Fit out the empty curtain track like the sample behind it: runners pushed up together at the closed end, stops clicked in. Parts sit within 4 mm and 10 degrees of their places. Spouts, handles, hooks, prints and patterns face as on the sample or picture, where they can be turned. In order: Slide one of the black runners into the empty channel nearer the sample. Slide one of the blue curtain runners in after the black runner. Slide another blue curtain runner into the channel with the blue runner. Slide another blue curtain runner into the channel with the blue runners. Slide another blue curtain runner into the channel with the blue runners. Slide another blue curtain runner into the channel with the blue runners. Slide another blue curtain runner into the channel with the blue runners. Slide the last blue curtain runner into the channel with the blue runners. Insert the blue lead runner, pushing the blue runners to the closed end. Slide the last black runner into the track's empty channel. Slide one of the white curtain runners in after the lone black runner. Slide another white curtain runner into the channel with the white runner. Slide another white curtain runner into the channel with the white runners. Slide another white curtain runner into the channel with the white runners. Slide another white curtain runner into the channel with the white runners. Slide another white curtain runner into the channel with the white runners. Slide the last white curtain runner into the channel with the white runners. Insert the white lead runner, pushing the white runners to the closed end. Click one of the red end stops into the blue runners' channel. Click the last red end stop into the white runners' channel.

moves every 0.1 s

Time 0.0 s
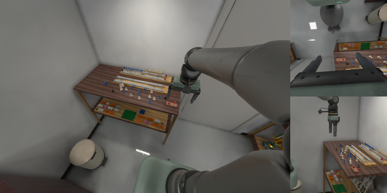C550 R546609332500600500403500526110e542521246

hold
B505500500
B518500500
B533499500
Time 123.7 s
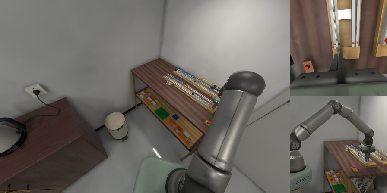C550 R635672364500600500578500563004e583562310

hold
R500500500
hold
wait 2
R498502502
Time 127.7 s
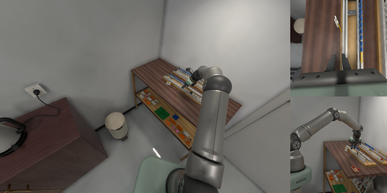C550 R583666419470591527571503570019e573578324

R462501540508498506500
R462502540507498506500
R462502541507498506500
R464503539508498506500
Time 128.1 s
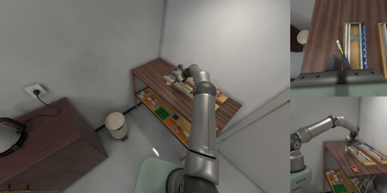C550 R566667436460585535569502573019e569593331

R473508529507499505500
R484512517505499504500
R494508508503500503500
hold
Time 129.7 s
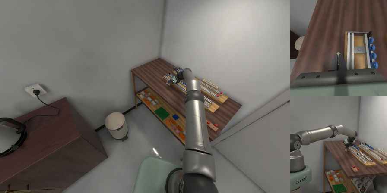C550 R557676445454579542567500574004e566611334

hold
hold
hold
R501490499
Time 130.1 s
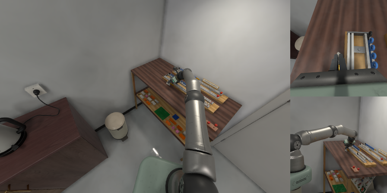C550 R557676445454579541567500574004e566611334

R503480497
R513477486500501500500
R524481474500502500500
R532485466500502500500
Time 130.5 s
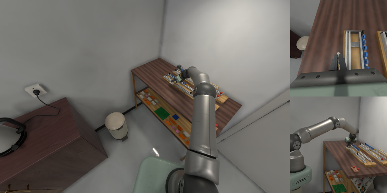C550 R565667437455578543569500572004e571594330

R534492463499502500500
R534495461e527466476
R535495461500501500500
R536495462500502500500
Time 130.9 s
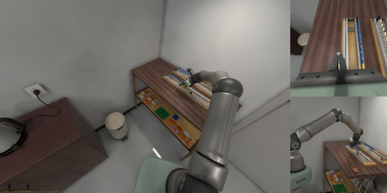C550 R581664421457579544571500570004e583577319

R535495462499502500500
R535494462499502500500
R535494462
R535494462500502500500
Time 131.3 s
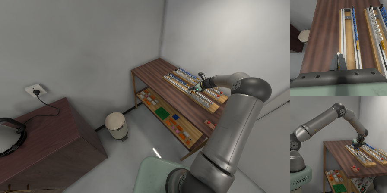C550 R597662404458579545573500568004e591568308

R535495462500502500500
R535495462499502500500
R535495462
R535494462500502500500
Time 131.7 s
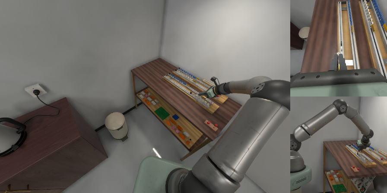C550 R612659387460579546575500566004e598561297

R535495462
R536494462500502500500
R535495463
R533498465500502500500
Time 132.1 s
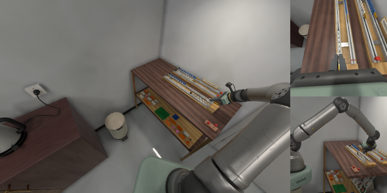C550 R628657371461579548577500564004e604558287

R529504468
R519515479
R508526491
R502528499
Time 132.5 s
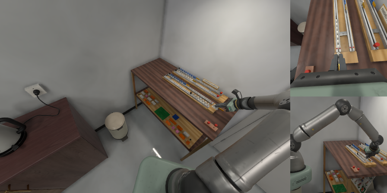C550 R635665363461579548578500563004e609561283

R500523500500501500500e510513501
R500513500
hold
R500500500
hold
R500501500
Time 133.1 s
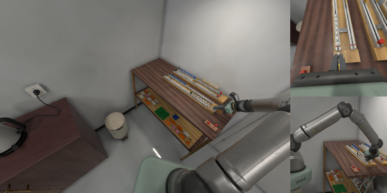C550 R635670363462579548578500562004e612564284

R498502502
R496503505
R493503509
R491501512
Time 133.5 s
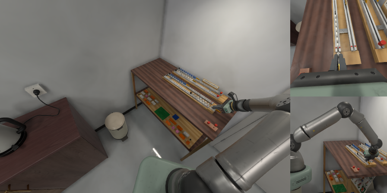C550 R634670365462579548578500562004e612565285

R492501510
hold
hold
hold
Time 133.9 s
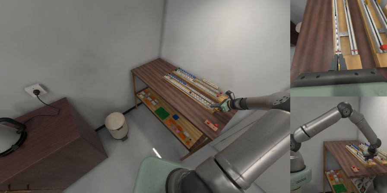C550 R632670367462579548578500562004e611565286

R495501506
R489500514
R483500522
R479500527
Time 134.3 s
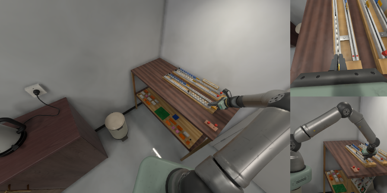C550 R627670373462579548578500562004e609565290

R475500532
R472500537
R470500538
R470500538
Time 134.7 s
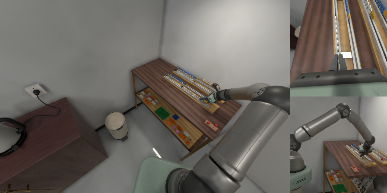C550 R615670388461579548578500562004e603567299

R470500538
R470500539
R470500538
R470500538
